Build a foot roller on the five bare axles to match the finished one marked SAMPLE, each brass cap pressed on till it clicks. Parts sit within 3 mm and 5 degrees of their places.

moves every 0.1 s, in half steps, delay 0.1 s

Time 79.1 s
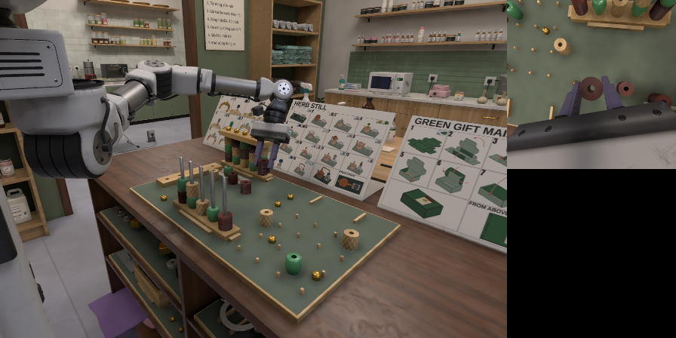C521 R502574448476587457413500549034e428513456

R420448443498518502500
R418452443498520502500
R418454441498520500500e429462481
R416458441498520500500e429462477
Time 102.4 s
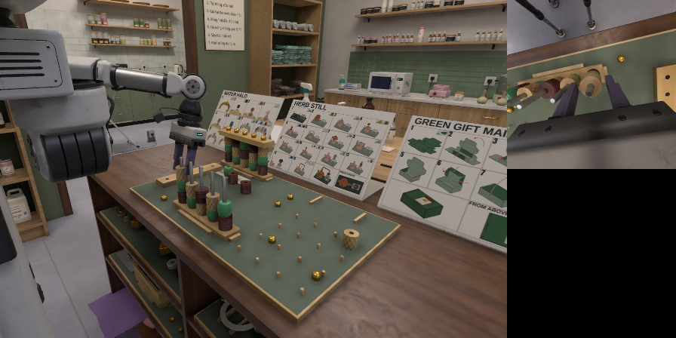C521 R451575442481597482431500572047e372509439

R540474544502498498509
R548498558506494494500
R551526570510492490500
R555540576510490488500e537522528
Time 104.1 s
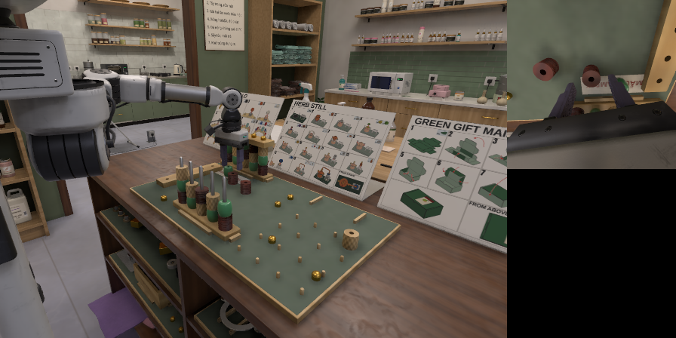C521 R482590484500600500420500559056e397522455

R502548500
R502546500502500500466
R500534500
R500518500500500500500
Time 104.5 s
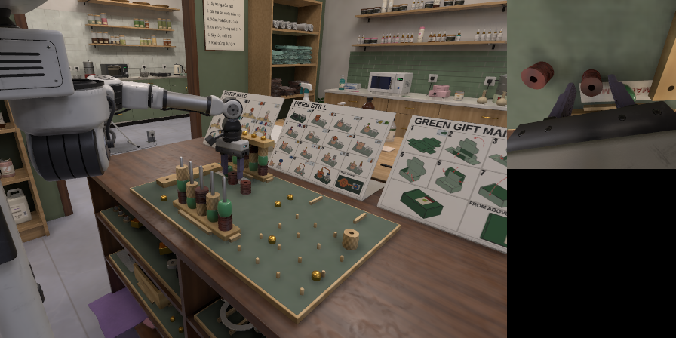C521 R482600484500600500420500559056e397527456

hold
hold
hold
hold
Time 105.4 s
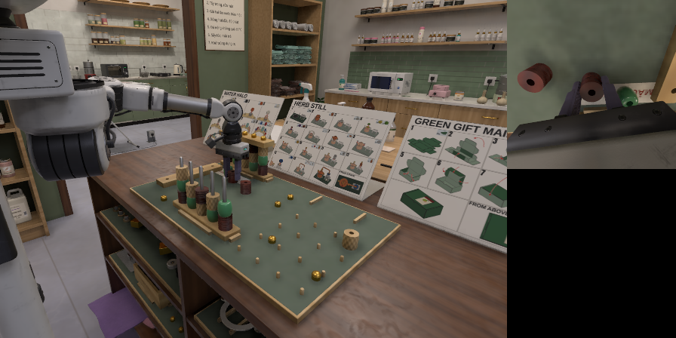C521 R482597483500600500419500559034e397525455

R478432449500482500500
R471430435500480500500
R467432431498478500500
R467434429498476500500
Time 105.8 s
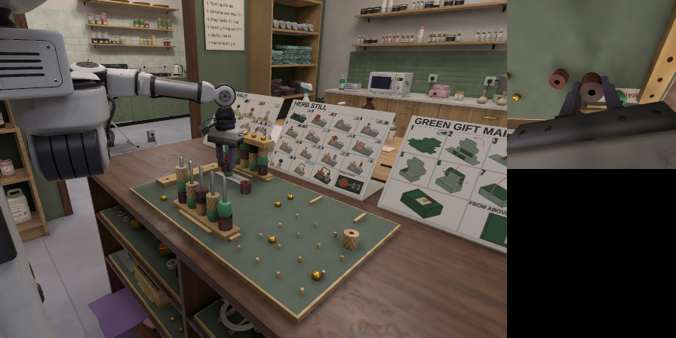C521 R476583471500600501412500547034e388515450

R467436429498476500500
R467438425498476500500e457472468
R465440423498474500500e459490472
R463442422498474500500
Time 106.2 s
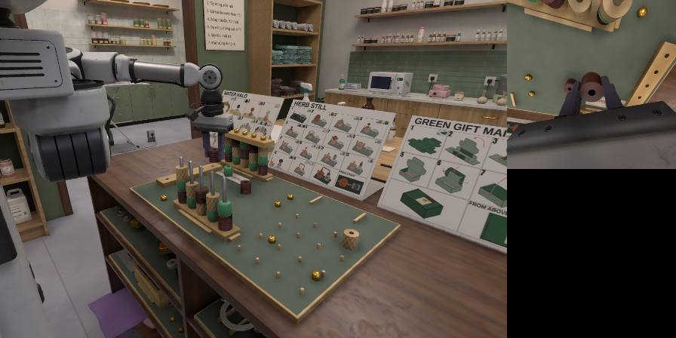C521 R468569455500600501405500530034e378508443

R463448420498472500500e459490470
R463458416498472500500e461504474
R463470418498474500500e461498470
R471484435498478500500e471492473
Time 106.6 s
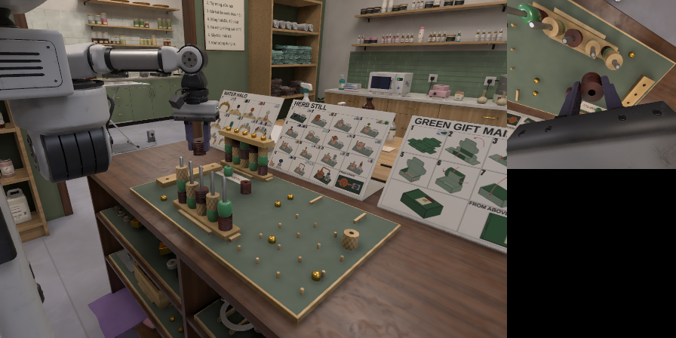C521 R460560437500600501401500510034e369507436

R480496455498484500500e481494481
R491502478498492500500e490496490
Re498496496
hold
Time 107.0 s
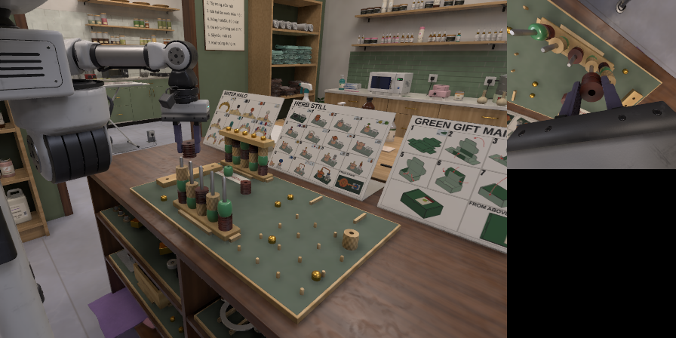C521 R457560431500600500400500503034e367505433

hold
R500512500
R500524498
R500534498
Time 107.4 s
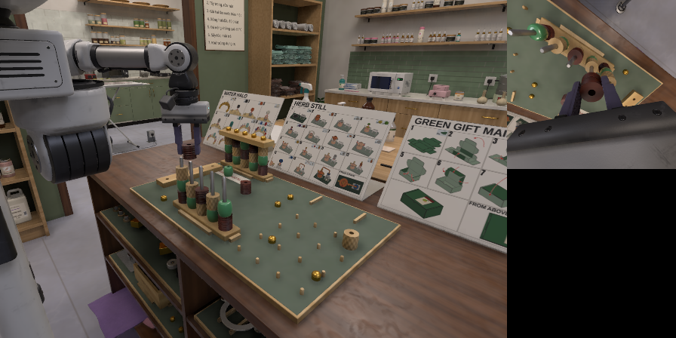C521 R457562431500600500400500503034e367506434

R500540500
R500556500
R500566500
R500556500
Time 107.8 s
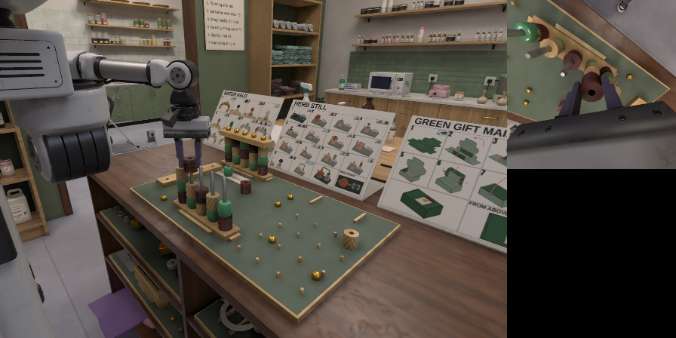C521 R457574431500600500400500503034e367511436

R500536500500500500514
R500518500
hold
R500500500
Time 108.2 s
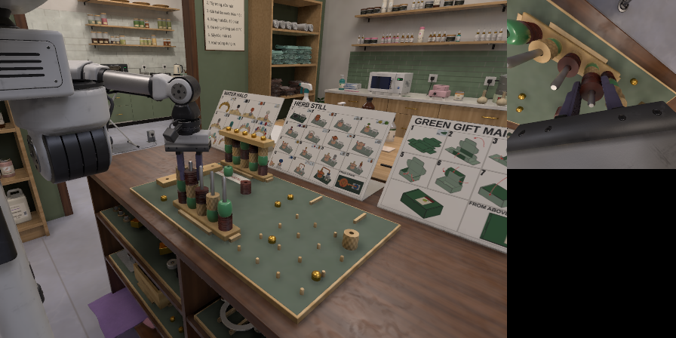C521 R457579431500600500400500503043e367513437

hold
hold
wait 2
R500478500
R500454502500498500500
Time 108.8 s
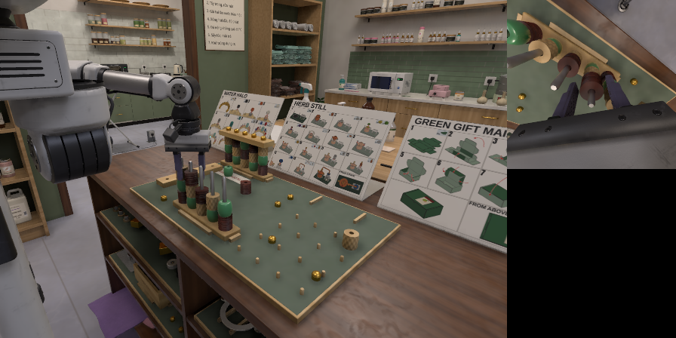C521 R457578431500600500400500503048e367512436

R501432514496490500500
R507424530492480500500
R512438543490472500500
R514460551488468500500
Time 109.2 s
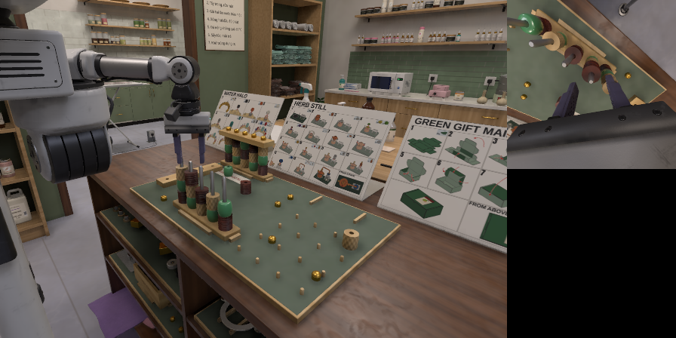C521 R458564436501600496400500492048e368507435

R516478555488466498500
R516488557488464498508
R516496555488464496500e512494506
R516502555488464496500e510500508
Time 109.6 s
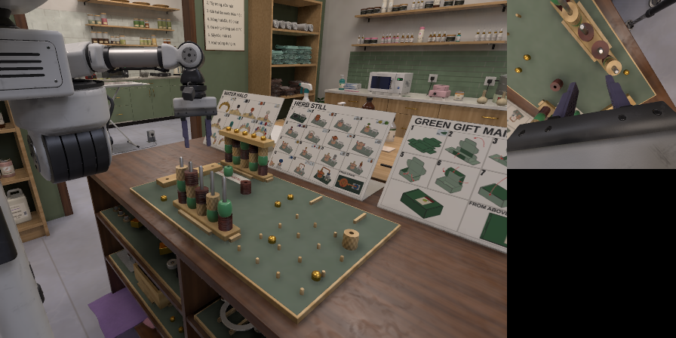C521 R462559447504599487406500467048e371506437

R516506555490464494500
R516510555490464494500
R516514557490466494500
R518516557490466492500
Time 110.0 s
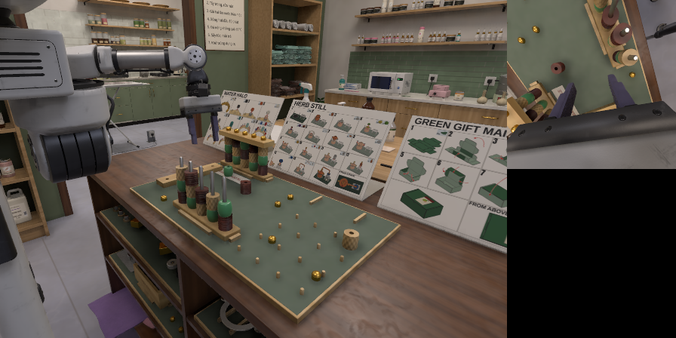C521 R465561459512597481418500443056e373509440

R518522557492464492500
R518526557492464492500
R518528557492464490500
R518532559494466490500
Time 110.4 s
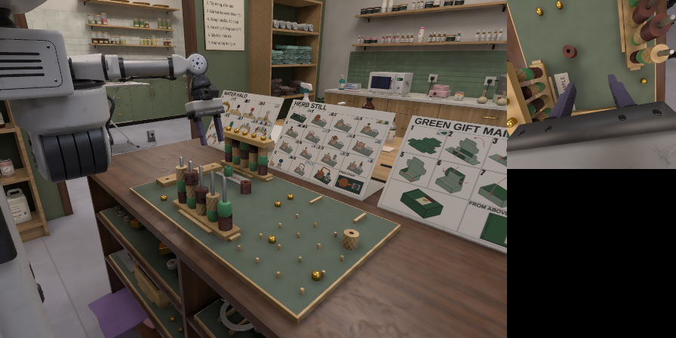C521 R470566472524595479436499423056e375514443

R518538559494466490500
R518542559494464488500
R518546559496464488500
R518550559496464488500
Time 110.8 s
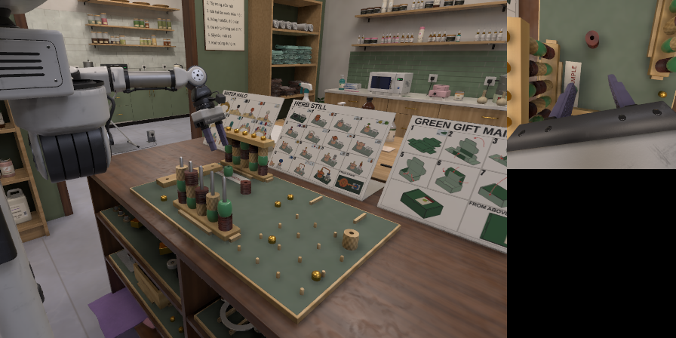C521 R473574485537591483459499409056e376522445

R518556559496464488500
R516558557498466488500e506532508
R512546547500474490500
R509532532500482494500
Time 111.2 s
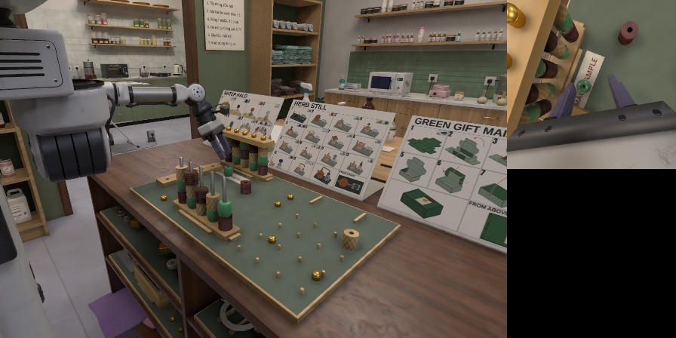C521 R477586497548588491483499402056e377529447

R505516516
hold
hold
hold
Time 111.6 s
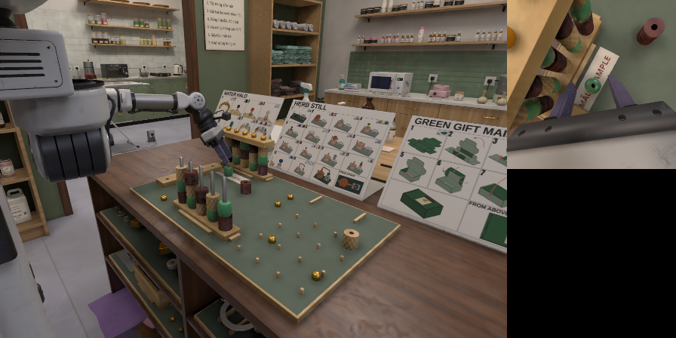C521 R478589500549587494488499401056e378530448

R502520498
R502540496
R502550496
R502548498500498500466
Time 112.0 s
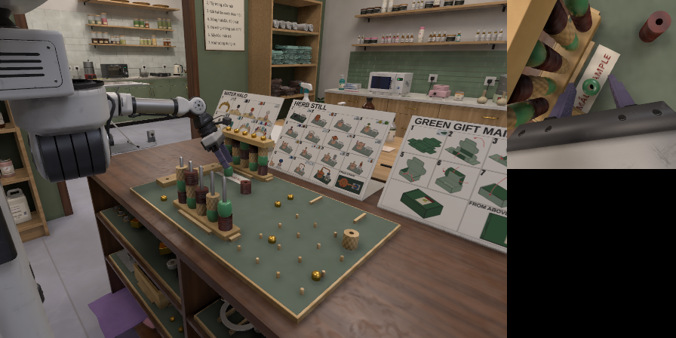C521 R478596499549587494488499401056e378534448

R502536500
R500520500
hold
hold
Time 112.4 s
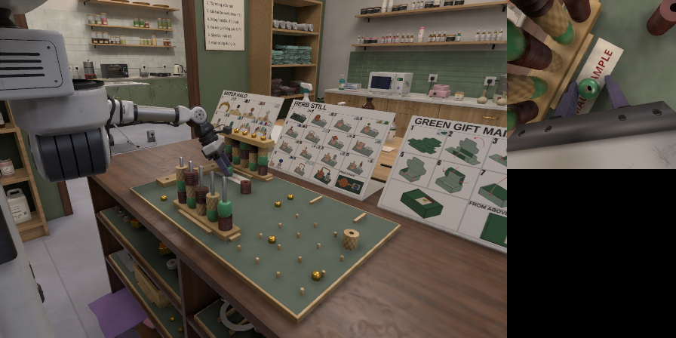C521 R479601499550587494489500401034e378536448

hold
hold
hold
R498480498500502500500
R498458490500504500500
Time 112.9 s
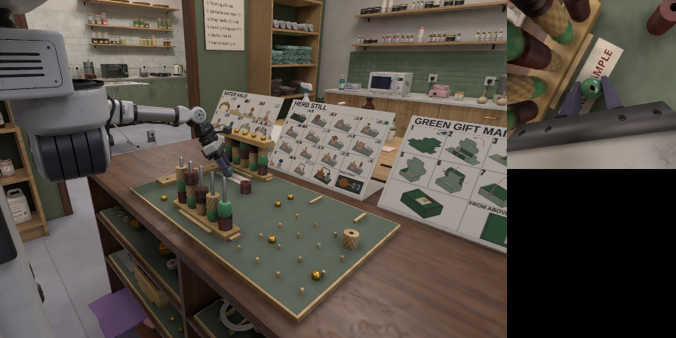C521 R479599499550587494489499401034e378535448

R496444462500510500500
R491440432500518500500
R487438413500522498500
R488440409500524500500
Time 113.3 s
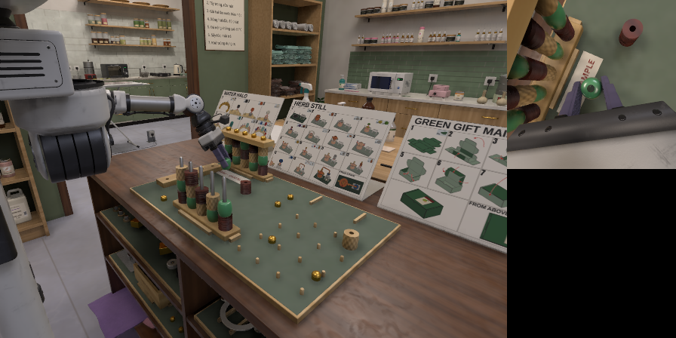C521 R477587486549587489478500403034e372529444

R488442407500524500500
R488444405498524500500
R486444405498526500500
R486446405498526500500
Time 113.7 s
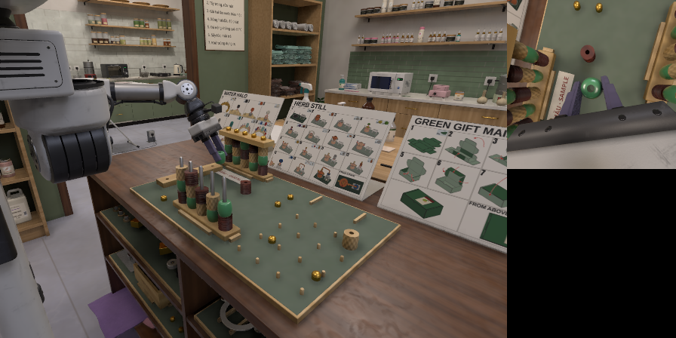C521 R474575466546587481460500408034e365523438

R486450403498526500500
R486452401498526500500
R486454399498526500500
R486458399500526500500
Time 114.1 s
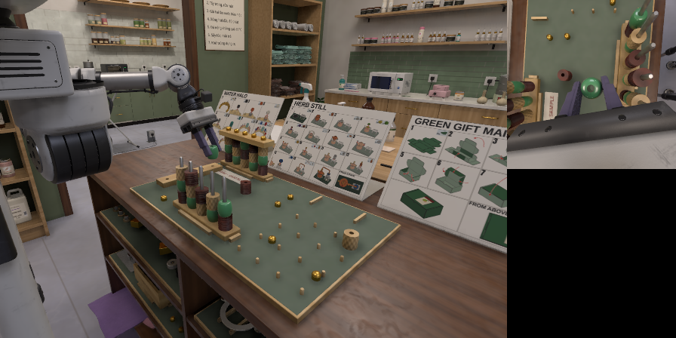C521 R470564445541587472444500417034e360519433

R486468397500528500500e483488481
R486476401498526500500e489492486
R487488419498522500500e492500492
R492496446498516500500
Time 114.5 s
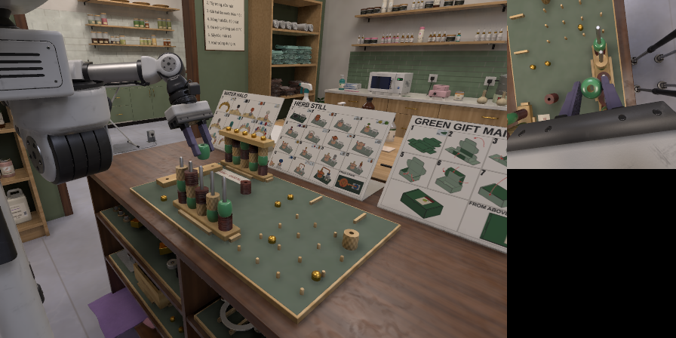C521 R467559425535587466430500429034e358518430

R497498472
hold
hold
hold
R500512500
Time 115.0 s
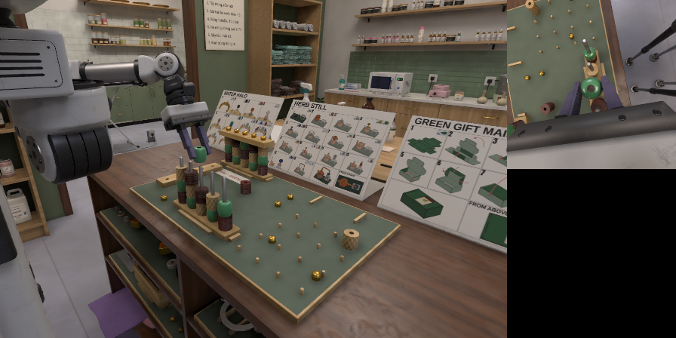C521 R467559421534587464428500431034e358518430

R500524502
R502534502
R502542500
R500556500
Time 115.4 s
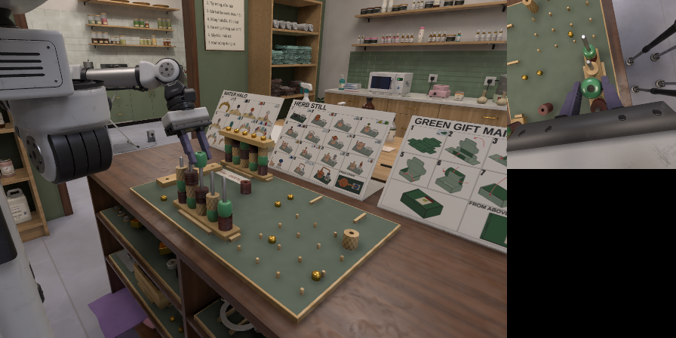C521 R467565422534587463428500431034e357521430

R498564500
R498554500
R500536500500500500514
R500518500e498500500
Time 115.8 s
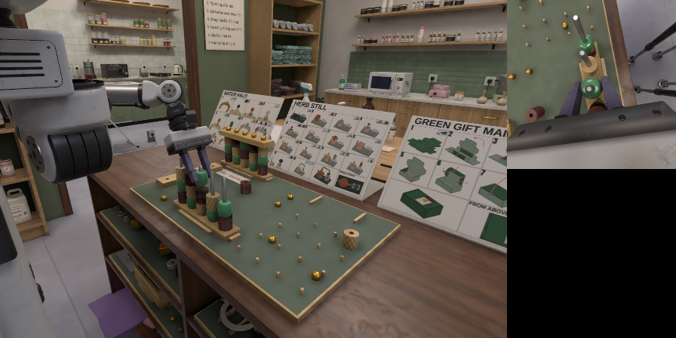C521 R467577422534586463428500431034e357526431

hold
hold
hold
hold
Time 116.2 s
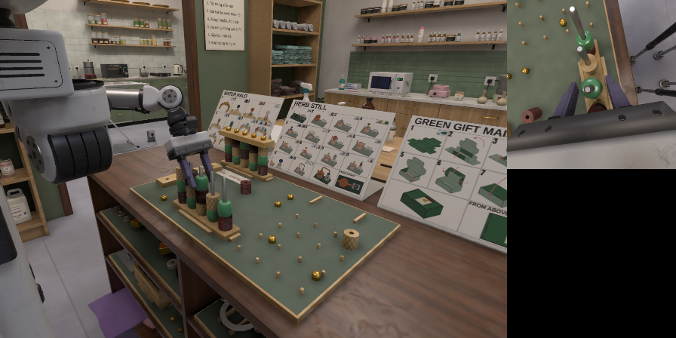C521 R467578422534586463428500431048e357526431

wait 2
R500480500
R500458500
R504434506502500500500
R509422514
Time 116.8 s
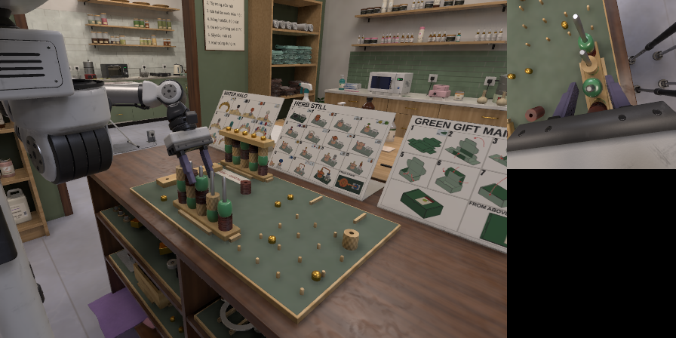C521 R467572422534587464428500431048e357522430

R523442535504500504500
R536476555506500508508
R545514570508500508500
R547540576510500508500e562484545
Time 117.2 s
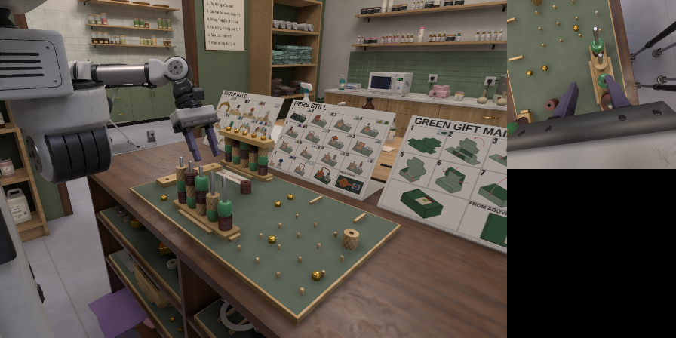C521 R473563431531589467427499431050e367516438

R545552574512500508500e564492543
R545558572512500508500e564504543
R543562572510500508500e566510541
R543564572510500508500
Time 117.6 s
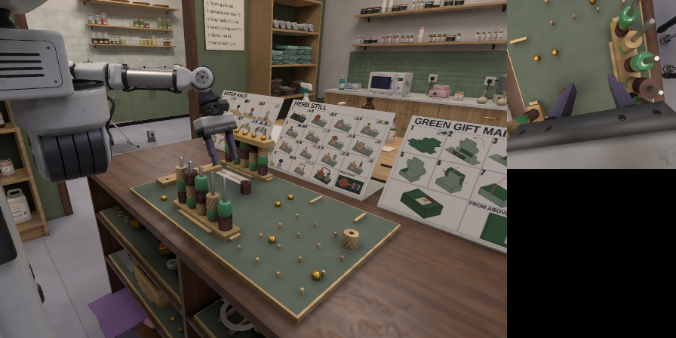C521 R483574447525593473427500431056e381516447

R541562570512500508500
R539558566510500508500
R530548551508498506500
R521534535506498504500
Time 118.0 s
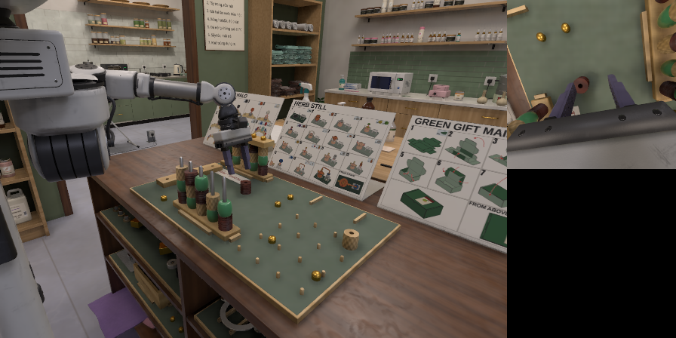C521 R492586461519596479427499431056e394520453

R509516518
R502506504502500500500
R500502500
hold
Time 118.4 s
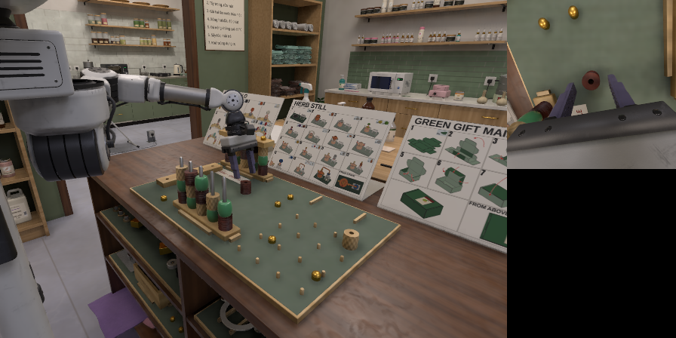C521 R493590464518597481428500431056e396521454

R500502500
R502518500
R504536500
R506546500
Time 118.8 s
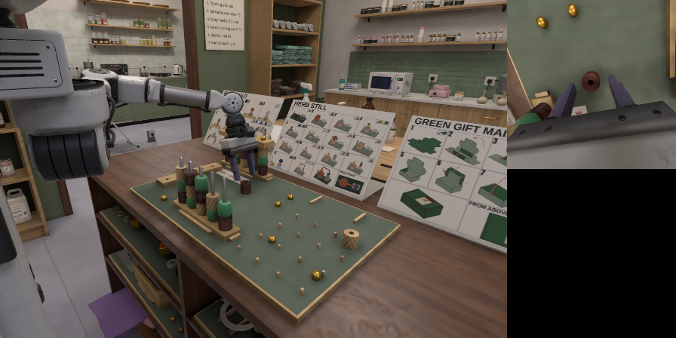C521 R494593464518597481428500431056e396522455

R504546498500500500466
R500532500
R498518500
hold
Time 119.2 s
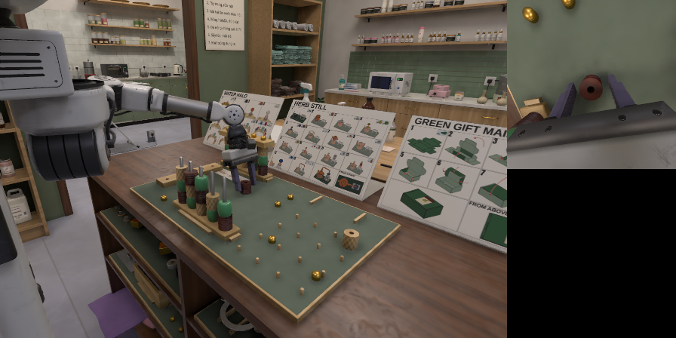C521 R494601464518597481428500431051e397526455

hold
hold
hold
hold
R500478496500502500490
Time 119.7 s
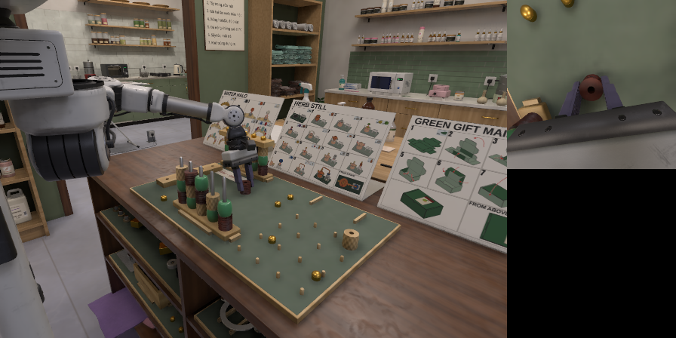C521 R494601464518597481428500431034e397526455

R496454490
R487434465500504500500
R478424439500508500500
R471422427500512500500
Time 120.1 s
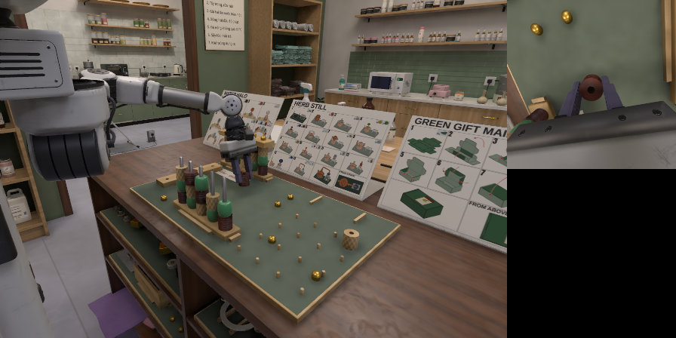C521 R492588457517597481425500434034e393519453

R469422423498512500500
R469426419498512500500
R469428417498512500500
R469430415498514500500
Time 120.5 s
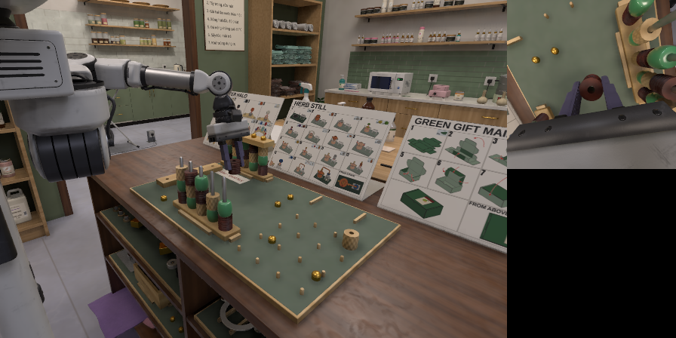C521 R485572440516597480420501440034e385510447

R468436411498514502500e475484481
R466446407498514502500e476508491
R466456409498514500500e478506491
R471476425498512500500
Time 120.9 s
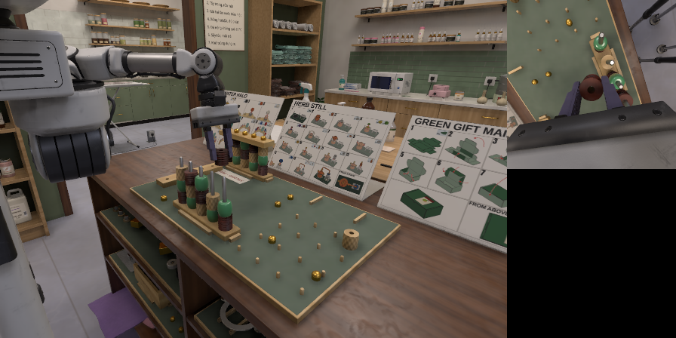C521 R477560421514597478414501449034e379508443

R478494445498508500500
R489502472
R496500490
hold
